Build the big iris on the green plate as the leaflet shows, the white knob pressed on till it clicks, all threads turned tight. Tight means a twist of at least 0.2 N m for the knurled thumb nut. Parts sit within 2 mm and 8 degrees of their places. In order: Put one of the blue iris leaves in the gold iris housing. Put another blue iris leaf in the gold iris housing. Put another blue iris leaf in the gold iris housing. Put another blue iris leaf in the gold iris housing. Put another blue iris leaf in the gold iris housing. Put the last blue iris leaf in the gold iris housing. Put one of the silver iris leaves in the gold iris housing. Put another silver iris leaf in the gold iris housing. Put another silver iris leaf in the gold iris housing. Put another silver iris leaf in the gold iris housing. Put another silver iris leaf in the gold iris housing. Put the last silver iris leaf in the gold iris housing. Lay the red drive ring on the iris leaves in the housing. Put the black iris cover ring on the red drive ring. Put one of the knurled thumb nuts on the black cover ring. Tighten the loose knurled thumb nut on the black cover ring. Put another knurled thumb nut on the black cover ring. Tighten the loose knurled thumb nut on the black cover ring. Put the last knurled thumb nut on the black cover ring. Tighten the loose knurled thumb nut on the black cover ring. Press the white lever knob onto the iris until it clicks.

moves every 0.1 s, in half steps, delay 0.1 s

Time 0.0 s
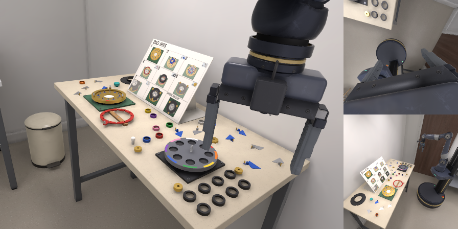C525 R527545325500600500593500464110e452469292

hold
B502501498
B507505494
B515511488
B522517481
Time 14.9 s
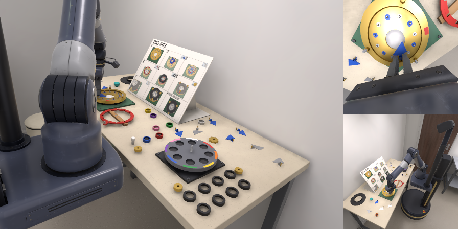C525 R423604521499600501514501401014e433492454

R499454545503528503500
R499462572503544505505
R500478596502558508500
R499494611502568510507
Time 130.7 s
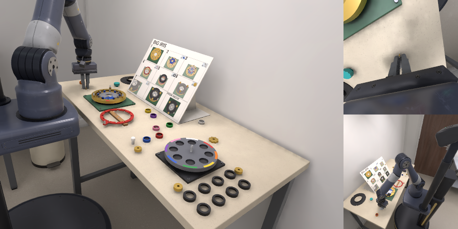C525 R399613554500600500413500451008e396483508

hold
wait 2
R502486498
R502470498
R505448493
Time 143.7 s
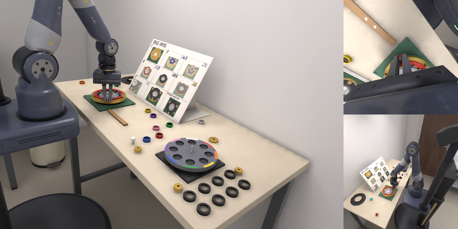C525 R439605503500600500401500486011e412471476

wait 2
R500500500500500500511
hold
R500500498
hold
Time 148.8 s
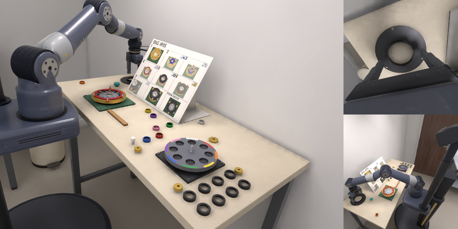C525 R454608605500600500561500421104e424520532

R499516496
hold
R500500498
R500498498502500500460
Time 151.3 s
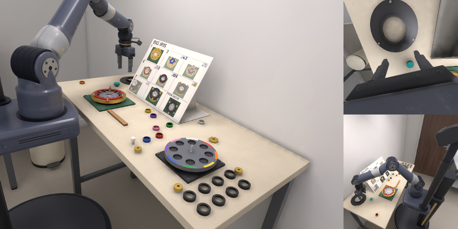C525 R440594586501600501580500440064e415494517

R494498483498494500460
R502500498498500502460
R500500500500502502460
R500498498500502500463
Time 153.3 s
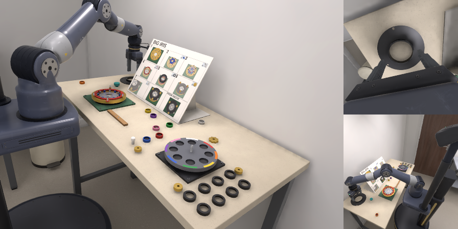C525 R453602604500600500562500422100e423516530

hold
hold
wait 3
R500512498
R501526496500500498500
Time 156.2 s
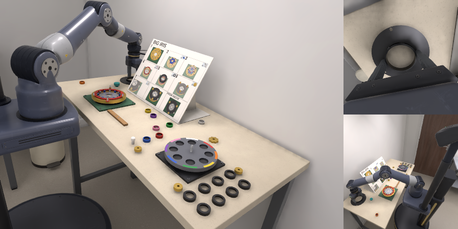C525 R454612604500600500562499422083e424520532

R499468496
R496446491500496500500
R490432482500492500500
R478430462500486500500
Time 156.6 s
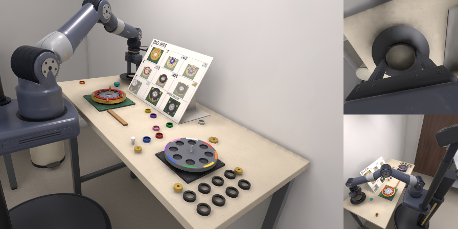C525 R453602602501600500565499424083e423513529

R465444440500478500500
R452466416500468500500
R444486399500462500500
R444496391500458500500
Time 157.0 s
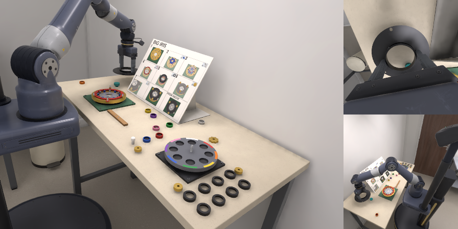C525 R443594585501600500580499440083e416494516

R452498388498458500500
R464496381498458500500
R479496380498458500500
R492498375498458500500
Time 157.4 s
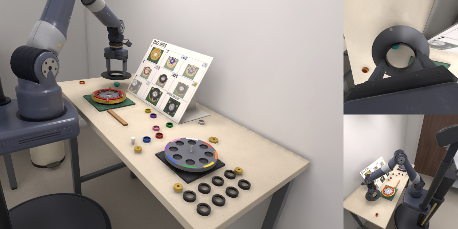C525 R435594560501600500595499469083e410481500

R500498373498458500500
R504498374498458500500
R504502383498460500500
R504506401498468500500
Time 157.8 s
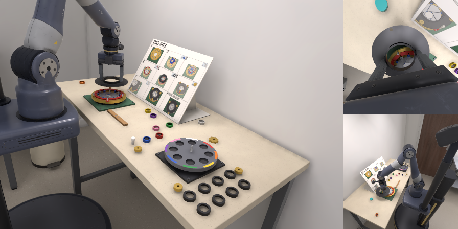C525 R436595534501600500600499500083e408473484

R503508426498476500500
R503510454498486500500
R501508477500494498500
R500504492500496498500
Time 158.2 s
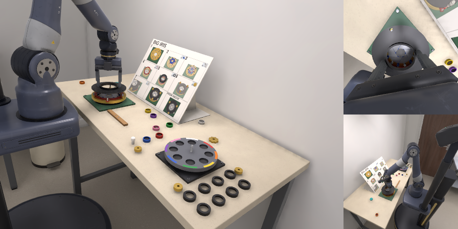C525 R436597522502600500599498513083e407471479

hold
hold
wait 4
R502500500
hold
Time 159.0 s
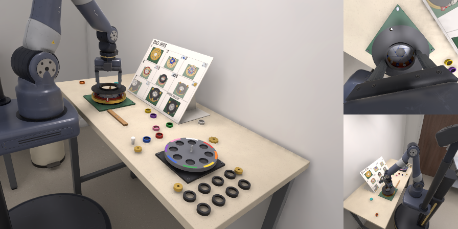C525 R436597522502600500599498514083e407471480

R500500500
hold
hold
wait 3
R500500498500502502500
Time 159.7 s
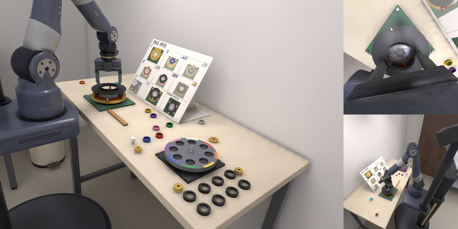C525 R436597523502600500599498514083e407471480

R499504496
R500506498
R500504498
R500504498
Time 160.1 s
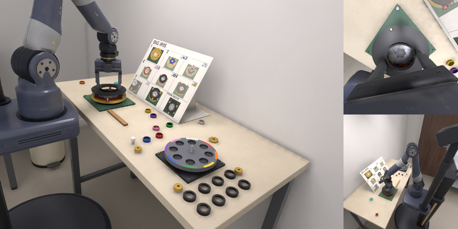C525 R436598522501600500599499513083e408472481

R500506498
R500506498
R500506498
R502508498
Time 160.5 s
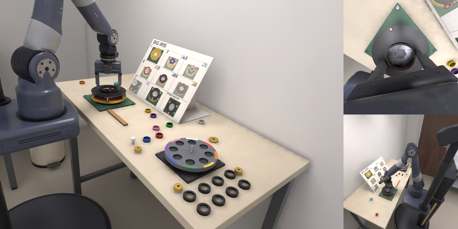C525 R436600522501600500599499513083e409472482

R502508498
R500506498
R500504500
hold
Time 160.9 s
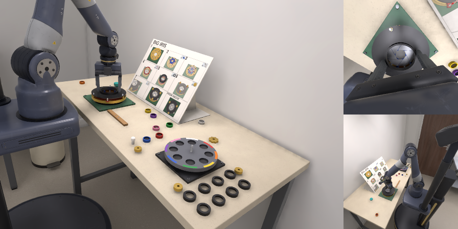C525 R436602522501600500599499513083e410473483

hold
R500500498502500502513
hold
R500500498500500500500
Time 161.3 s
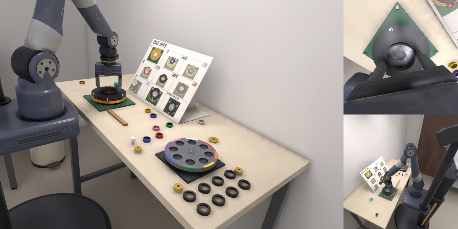C525 R436602522501600501599499513092e410473483

hold
hold
hold
R500494498
R501486496
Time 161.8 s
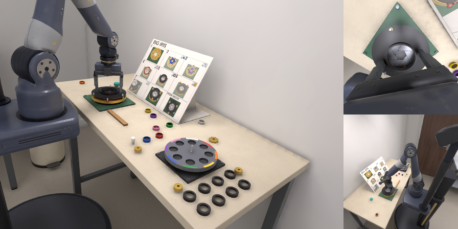C525 R436602522501600500599499513096e410473483

R507478486
R516472470500500500495
R528474447
R538478427500500500492
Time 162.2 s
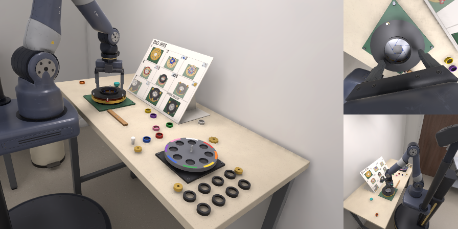C525 R439596516501600500599499513091e408470476

R548486408
R554496397500498500495
R557500392
R559500391498500500495
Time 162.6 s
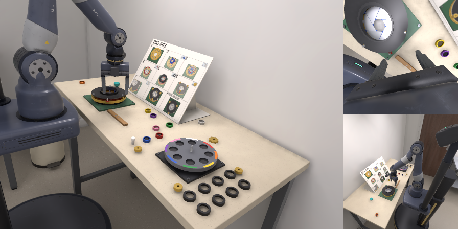C525 R451595495500600501599499514081e408469466

R557500392498500500500
R557502392498500500495
R559500391
R559500391498498498495
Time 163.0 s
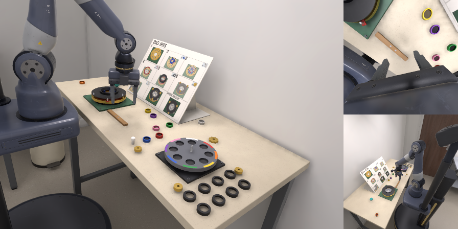C525 R464595471500600501599500513071e413470460

R557500392
R557500392498500500495
R557502394
R559502393500500498495
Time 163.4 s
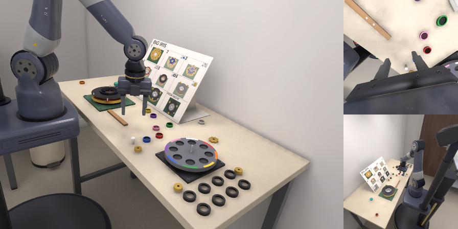C525 R476595448499600501599500514061e422472452

R559500391500498498500
R557500392498498500495
R559502391
R559502391498500498495
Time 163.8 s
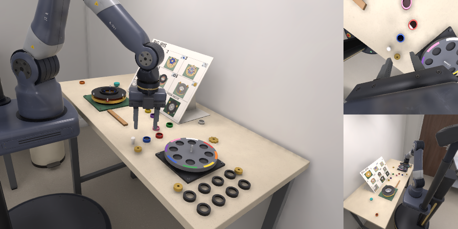C525 R489595424500600501599500515051e432477442

R557500394
R557500394500500500495
R557500394
R556502396498498500496
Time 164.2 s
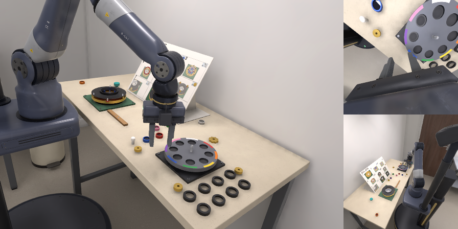C525 R502595401499600501599500515041e441486430

R549508406
R543516421
R531524444
R517528466
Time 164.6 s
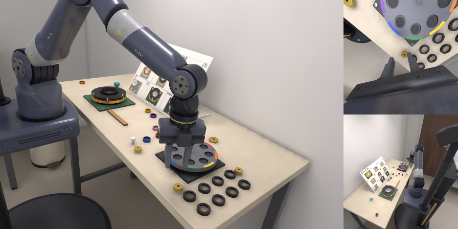C525 R511598383499600500599501516037e449497420

R507526484
R502518498
R498508502
R498502502
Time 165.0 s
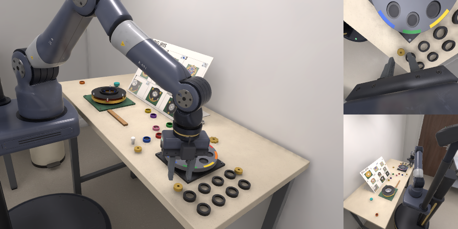C525 R513603381499600500599501516037e451500418

hold
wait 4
R497498503
hold
R498498502
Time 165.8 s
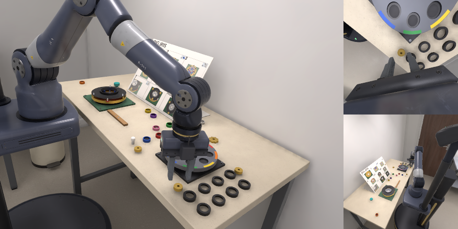C525 R512603382499600500599501516037e451500418

hold
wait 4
R500514502500500498500
R500528502
R500536502
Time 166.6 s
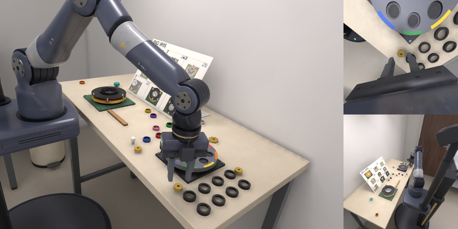C525 R513606382500600500599500516037e452501418

R502534502
R500528502
R500516500
R498508500
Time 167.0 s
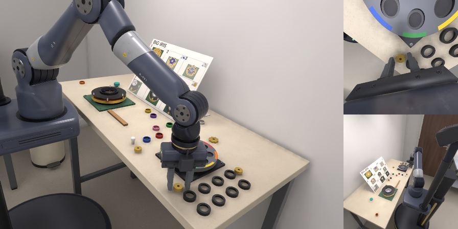C525 R513612382500600500599500516037e454504417

hold
hold
R498498500500500500463
hold
hold
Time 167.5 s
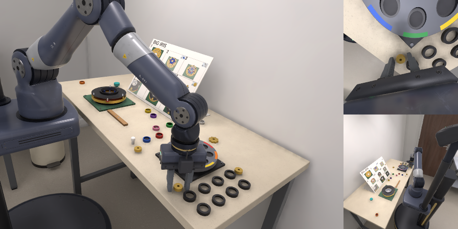C525 R513613382500600500599500516027e454504417

hold
hold
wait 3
R498484502
R498466502
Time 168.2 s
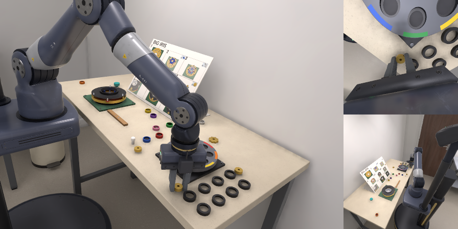C525 R513612382500600500599500516024e454504417

R495446507500498500500
R491434516500494500500
R482436539500486500500
R473446563500476500500
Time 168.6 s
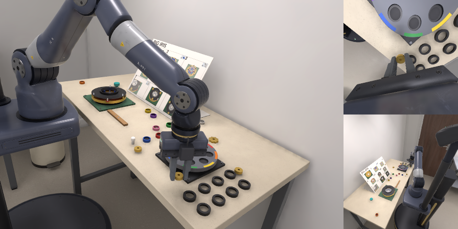C525 R512601384500600500598500519024e448496422

R461466588500468500500
R453486604500462500500
R448496611500458500500
R448498613502458500500
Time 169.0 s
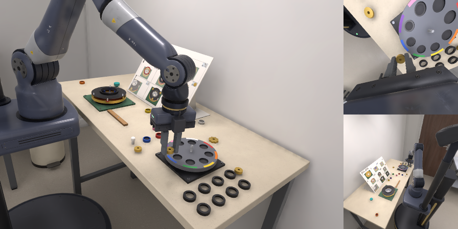C525 R503595404501600499590500544024e440484434

R448498613502458500500
R448500613500458502500
R448500613500458502500
R448498613502458500500
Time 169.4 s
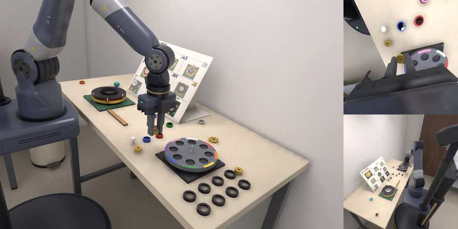C525 R491595429500600499571500570024e431477446

R448498613502458500500
R450498613500458500500
R450498613500458500500
R448498613502458502500
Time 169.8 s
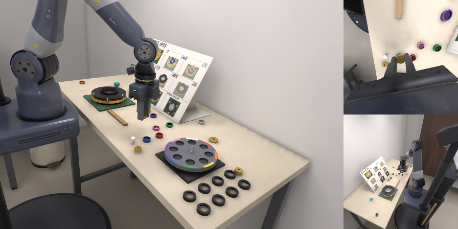C525 R480595454501600499545500589024e422472456

R450500613502458502500
R450500613500458502500
R449498615500456500500
R451498615502458500500
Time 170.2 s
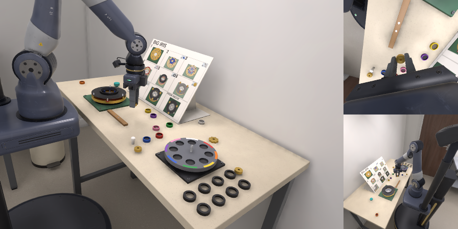C525 R468595479501600499514501599024e416471464

R451500615502458502500
R452500612502458502500
R456498601502462502500
R463498588502468502500
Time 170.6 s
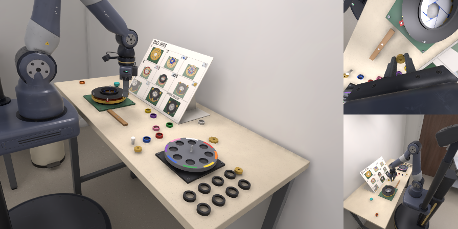C525 R457595503501600499481501598024e413471472

R474500563500478500500
R486500538500486500500
R496498517
hold
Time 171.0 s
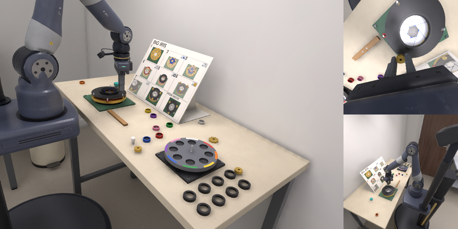C525 R451595515501600499467501594024e413472477

hold
hold
R500500500
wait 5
R501500496
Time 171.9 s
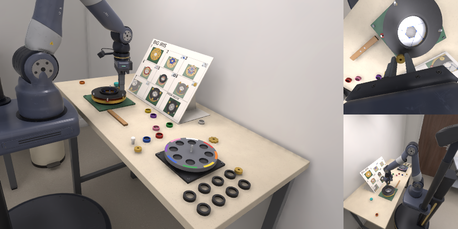C525 R451595516501600500467501594024e413472477

hold
hold
hold
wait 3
R506506499
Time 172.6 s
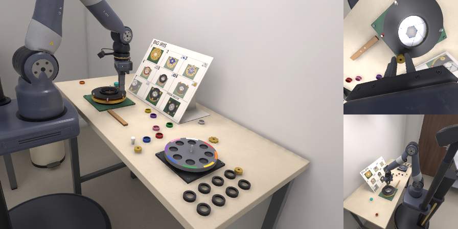C525 R452595515501600500467501594024e413472477

R508514500
R508516500
R504512499502500500500
R502510500
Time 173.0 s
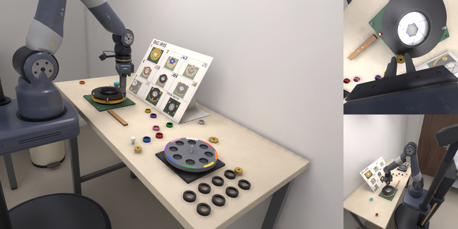C525 R453598516501600500467500594024e415473479

R500508498
R500506498
R500506500
R500506500
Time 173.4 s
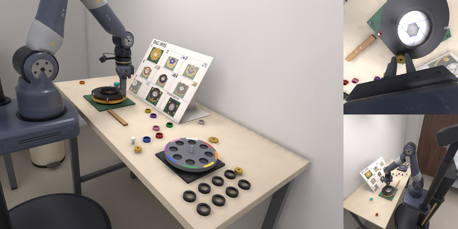C525 R453600516501600500467500594024e417474480

hold
R500504498
R500504498500508500500
R502502500500550500500
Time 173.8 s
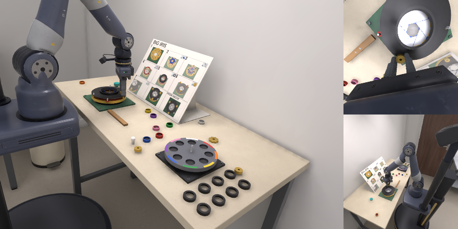C525 R453601515501600500469500595024e417474480

R502500500500594500500
R502500500502614500500
R502500500502618500500
R502500500500618500500
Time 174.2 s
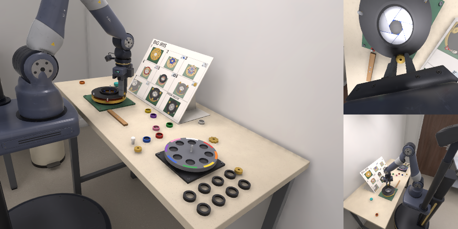C525 R453601515501600500546500589024e417474480

R502500500502618500500
R502500500502620500500
R502500500500620500500
R502500500500620498500
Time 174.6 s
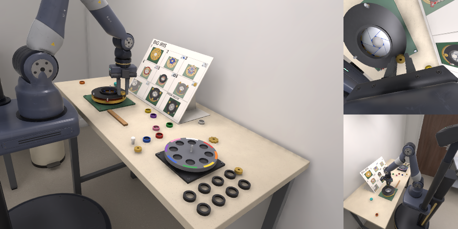C525 R453601515500600500598500520024e417474480

R502500500502620498500
R502500502502618500500
R502500502500618500500
R502500502500620498500
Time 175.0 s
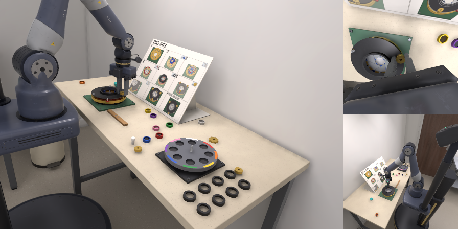C525 R453601515500600500576500435024e417474481

R502500500502618498500
R502500500502620498500
R504500499500618500500
R504500499500618500500
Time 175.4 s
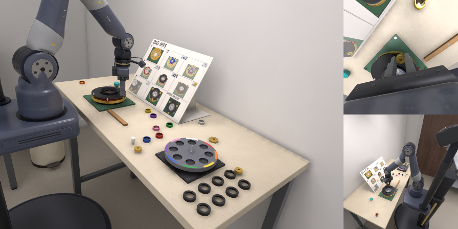C525 R453601515500600500497500400024e418474481

R504500499500618498500
R504500499500618498500
R504500499500618498500
R502500500500620498500
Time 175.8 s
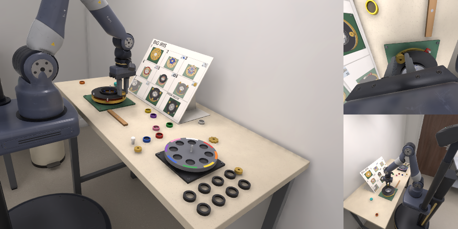C525 R453601516500600500420500440024e418474481

R502500500500618498500
R502500500502616498500
R502500500502612498500
R502500500500568500500
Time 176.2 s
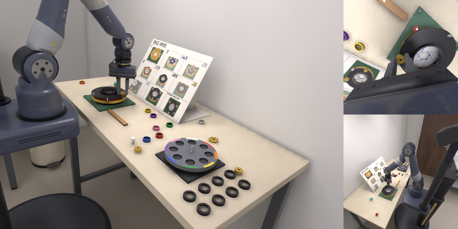C525 R453601516500600500403500524024e417474481

R502500500500524500500
hold
hold
R502500500500498498510
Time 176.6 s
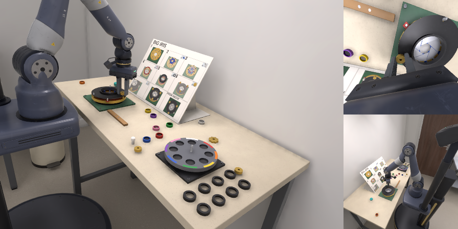C525 R453601516500600500406500534024e418474481

R502500500500490498508
R502500498500448500500
R500500498500404500500
R500500498500384500500
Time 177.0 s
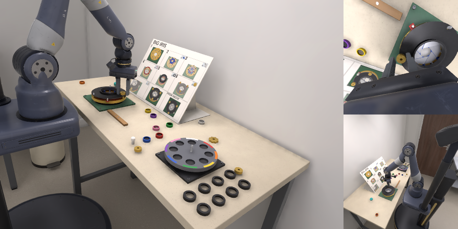C525 R453601516501600500400501497032e418474481

R500500498500382500500
R500500498500384500500
R500500498500382500500
R500498498500382500500
